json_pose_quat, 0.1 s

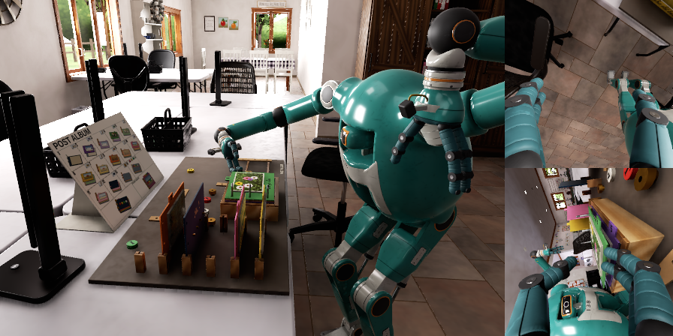R 466 -239 858, 6 99 -15, -10 -14 -99, 37, tips 0 -26 145, 12 30 147, -12 26 146. L 319 423 1053, 0 0 -100, 0 -100 0, 126, tips 0 75 145, 12 -74 147, -12 -74 147. Base. Camera 826 863 1275, -33 -87 -35, -94 35 1
{"right": {"position": [0.466, -0.239, 0.858], "rotation": [0.654, -0.755, 0.058, 0.009], "gripper": 0.037, "thumb": [0.000, -0.026, 0.145], "index": [0.012, 0.030, 0.147], "middle": [-0.012, 0.026, 0.146]}, "left": {"position": [0.319, 0.423, 1.053], "rotation": [0.000, 1.000, 0.000, 0.000], "gripper": 0.126, "thumb": [0.000, 0.075, 0.145], "index": [0.012, -0.074, 0.147], "middle": [-0.012, -0.074, 0.147]}, "base": [0.000, 0.000, 0.000]}

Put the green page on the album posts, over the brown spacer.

{"right": {"position": [0.465, -0.251, 0.866], "rotation": [0.650, -0.758, 0.052, 0.009], "gripper": 0.036, "index": [0.012, 0.027, 0.146]}, "left": {"position": [0.319, 0.424, 1.053]}}
